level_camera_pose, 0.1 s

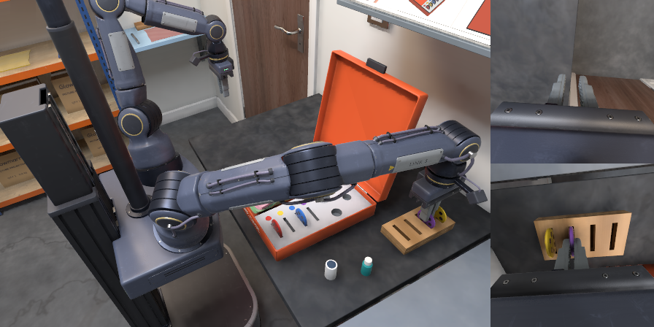R 376 672 541, 1 100 1, -90 1 -43, 5. L -135 583 1083, 0 100 0, -43 0 90, 22. Base. Camera 725, -7 65 76, 99 10 0
R594668385501600501410501457005 L466646521500600500457500590022 B500500500

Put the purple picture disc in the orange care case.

R594667385501600501410501457000
